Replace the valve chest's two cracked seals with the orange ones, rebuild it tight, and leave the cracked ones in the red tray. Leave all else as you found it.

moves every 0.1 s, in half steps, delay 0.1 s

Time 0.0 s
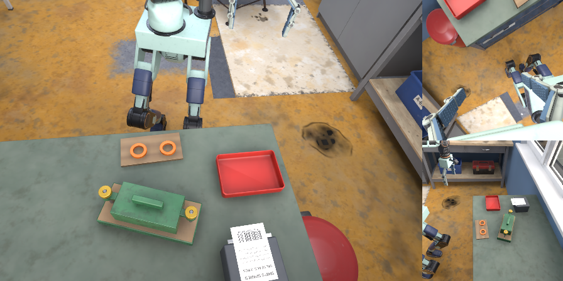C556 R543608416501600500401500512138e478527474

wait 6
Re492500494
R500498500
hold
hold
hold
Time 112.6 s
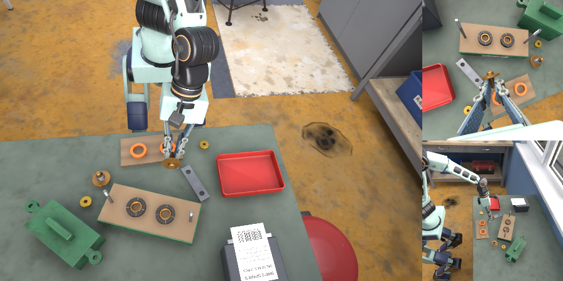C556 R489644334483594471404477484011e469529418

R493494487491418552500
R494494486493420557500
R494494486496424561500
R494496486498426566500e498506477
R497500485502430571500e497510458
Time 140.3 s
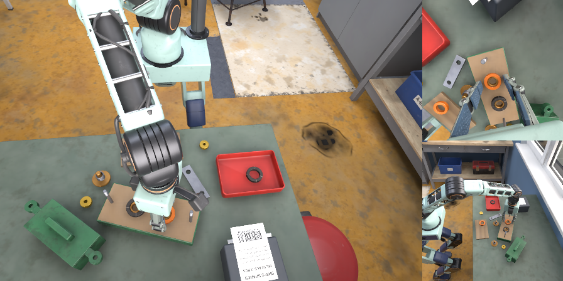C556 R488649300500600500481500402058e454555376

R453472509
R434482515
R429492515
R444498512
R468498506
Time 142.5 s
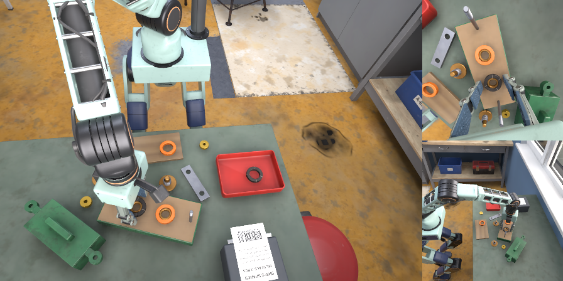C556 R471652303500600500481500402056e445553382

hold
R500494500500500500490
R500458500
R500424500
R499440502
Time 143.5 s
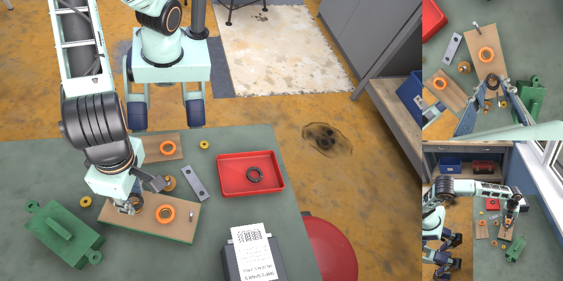C556 R471641303500600500481500402036e447550385

R516502508
R537504516
R565506527
R587508536
R603510544e533486506
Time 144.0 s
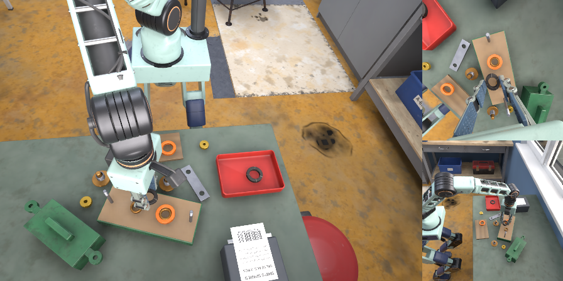C556 R481642307500600500480500402036e450548386

R607510546
R603510544
R607510546
R605510545
R603510544
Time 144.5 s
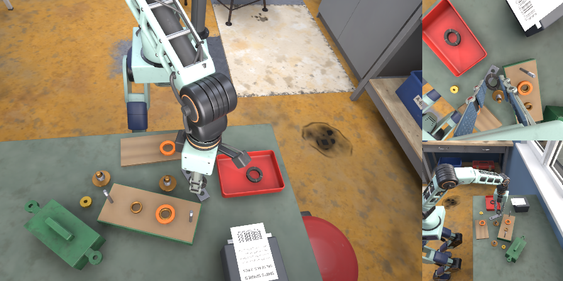C556 R509645320499600500480500402036e460545387

R594510541
R581508535
R557506525
R535504516e508504493
R514502507
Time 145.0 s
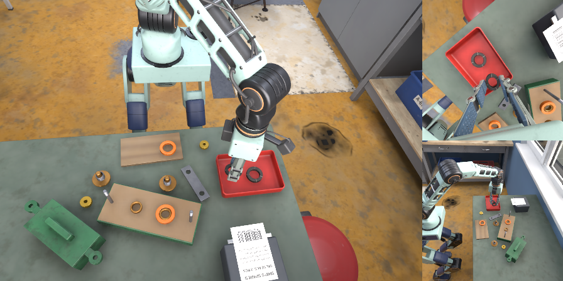C556 R530647329499600500480500402036e471545385

R504500500
R501500498501500498500
R500500500
hold
hold
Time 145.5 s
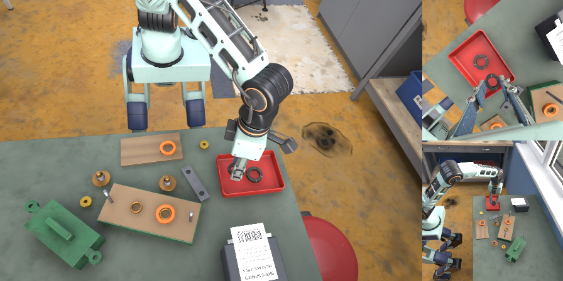C556 R531647329500600500480500402036e471545384

hold
R500514500
R500528500
R500538500
R500540500
R500532500
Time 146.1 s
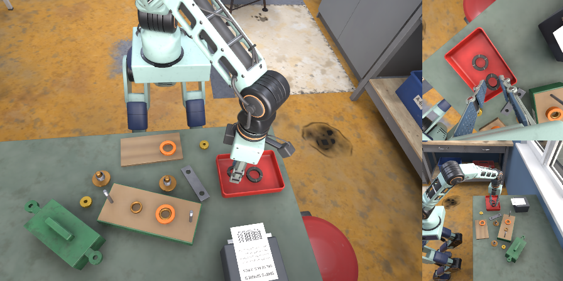C556 R531652329500600500480500402036e472547382

R500524500
R500512500
R500504500500500500517
R500500500
hold
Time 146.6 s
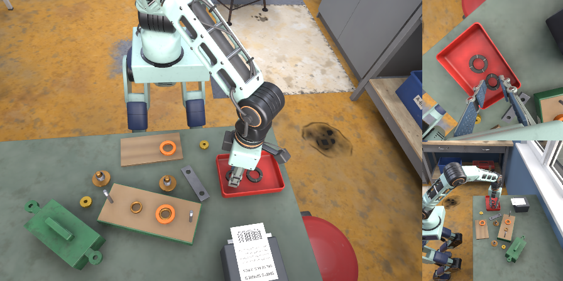C556 R531658329500600500480500402039e472549380

hold
hold
hold
R500484500
R496470503500500500504
R480458508
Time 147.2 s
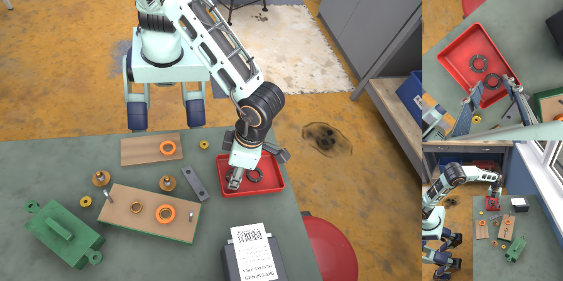C556 R531657329500600500480500402054e472548381

R461458516
R434470529
R411488538
R403498540500500500500
R403502540
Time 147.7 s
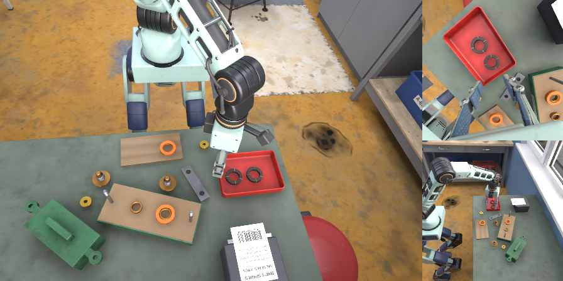C556 R518648335500600500480500402058e465539393

R405502541
R405502541
R414502537
R429502529
R452502520
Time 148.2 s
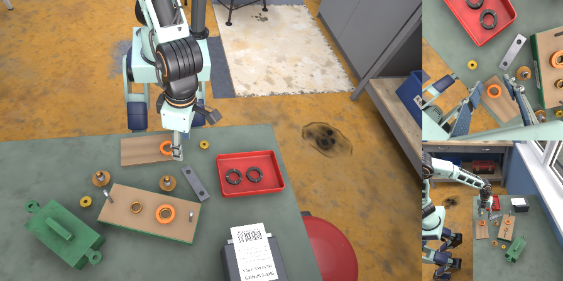C556 R492649346501600499480500402058e460531412

R471502512
R486500506
hold
hold
hold
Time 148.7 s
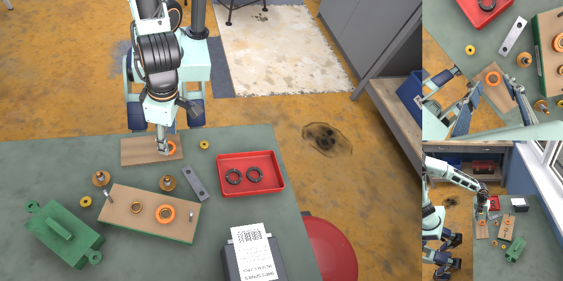C556 R485649349501600500480500402058e460530417

hold
R500510500
R498520499e485508486
R498526499e483510480
R498528499e486508479
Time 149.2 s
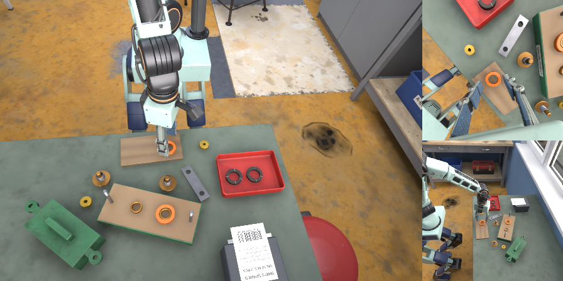C556 R485651349500600500480500402058e459530415

R502524501
R500518500
hold
hold
R500500500
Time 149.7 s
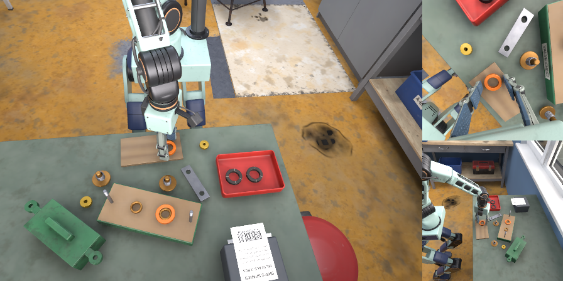C556 R485657349500600500480500402058e457532411

R500500500500498500481
hold
R500500500
hold
hold
